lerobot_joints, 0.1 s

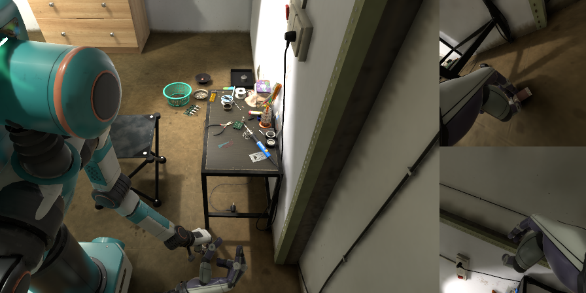R joints 9 22 -30 117 24 20 90, 499 -12 562, 31 85 42, 94 -34 0, 36, tips 15 22 122, 24 73 123, 7 73 123, -9 31 78, -18 32 70. L joints 17 4 -12 51 -63 -27 109, 405 227 17, 5 -7 -100, -77 -63 0, 15, tips 16 -34 121, 24 -64 123, 7 -64 123, -8 -28 64, -17 -31 57. Torso joints 22. Camera 486 -317 1223, -2 70 -72, 100 2 0
{"right_j1.pos": 9.2, "right_j2.pos": 22.4, "right_j3.pos": -29.6, "right_j4.pos": 116.9, "right_j5.pos": 24.1, "right_j6.pos": 20.2, "right_j7.pos": 90.3, "right_grip.pos": 39, "right_thumb_x.pos": 14.6, "right_thumb_y.pos": 21.7, "right_thumb_z.pos": 122.1, "right_index_x.pos": 24.0, "right_index_y.pos": 73.0, "right_index_z.pos": 122.9, "right_middle_x.pos": 6.7, "right_middle_y.pos": 73.3, "right_middle_z.pos": 122.6, "right_ring_x.pos": -8.9, "right_ring_y.pos": 31.4, "right_ring_z.pos": 78.4, "right_little_x.pos": -18.4, "right_little_y.pos": 32.3, "right_little_z.pos": 70.1, "left_j1.pos": 17.0, "left_j2.pos": 4.4, "left_j3.pos": -12.4, "left_j4.pos": 50.7, "left_j5.pos": -63.3, "left_j6.pos": -26.8, "left_j7.pos": 109.2, "left_grip.pos": 16, "left_thumb_x.pos": 15.9, "left_thumb_y.pos": -34.3, "left_thumb_z.pos": 121.0, "left_index_x.pos": 23.7, "left_index_y.pos": -63.6, "left_index_z.pos": 122.9, "left_middle_x.pos": 6.7, "left_middle_y.pos": -64.0, "left_middle_z.pos": 122.5, "left_ring_x.pos": -7.7, "left_ring_y.pos": -28.3, "left_ring_z.pos": 64.1, "left_little_x.pos": -17.1, "left_little_y.pos": -30.8, "left_little_z.pos": 56.5, "t1.pos": 21.9}

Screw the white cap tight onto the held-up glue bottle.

{"right_j1.pos": 9.2, "right_j2.pos": 22.4, "right_j3.pos": -29.6, "right_j4.pos": 116.9, "right_j5.pos": 24.1, "right_j6.pos": 20.2, "right_j7.pos": 90.3, "right_grip.pos": 39, "right_thumb_x.pos": 14.7, "right_thumb_y.pos": 22.1, "right_thumb_z.pos": 122.1, "right_index_x.pos": 24.0, "right_index_y.pos": 72.6, "right_index_z.pos": 122.9, "right_middle_x.pos": 6.7, "right_middle_y.pos": 72.8, "right_middle_z.pos": 122.5, "right_ring_x.pos": -8.7, "right_ring_y.pos": 30.9, "right_ring_z.pos": 77.8, "right_little_x.pos": -17.9, "right_little_y.pos": 32.8, "right_little_z.pos": 70.4, "left_j1.pos": 16.7, "left_j2.pos": 4.5, "left_j3.pos": -12.4, "left_j4.pos": 51.5, "left_j5.pos": -62.5, "left_j6.pos": -27.0, "left_j7.pos": 108.3, "left_grip.pos": 1, "left_thumb_x.pos": 16.8, "left_thumb_y.pos": -43.3, "left_thumb_z.pos": 118.0, "left_index_x.pos": 23.1, "left_index_y.pos": -59.4, "left_index_z.pos": 121.7, "left_middle_x.pos": 6.5, "left_middle_y.pos": -59.9, "left_middle_z.pos": 121.2, "left_ring_x.pos": -7.8, "left_ring_y.pos": -28.2, "left_ring_z.pos": 63.2, "left_little_x.pos": -16.2, "left_little_y.pos": -30.2, "left_little_z.pos": 57.7, "t1.pos": 21.9}
